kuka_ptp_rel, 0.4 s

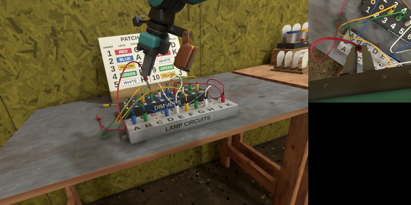R joints -9 -24 116 10 66 155, 483 100 207, 36 21 -91, 52 -86 0, 12. Camera 4 355 312, 81 -46 -36, -53 -84 -11

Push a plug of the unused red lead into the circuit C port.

PTP_REL {A1 -0.12, A2 -4.94, A3 12.19, A4 0.77, A5 -17.25, A6 4.77}
GRIP(0.0)
